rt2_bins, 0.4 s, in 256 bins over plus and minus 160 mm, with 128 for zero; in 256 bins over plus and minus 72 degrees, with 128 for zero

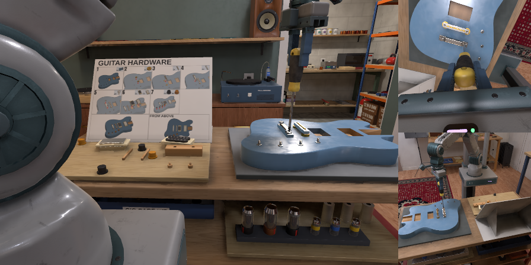R 527 -354 1115, 0 0 -100, -94 -35 0, 31. Camera -96 -152 1134, 95 7 -31, 7 -100 -2

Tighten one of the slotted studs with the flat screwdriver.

0 125 130 128 127 128 45 205
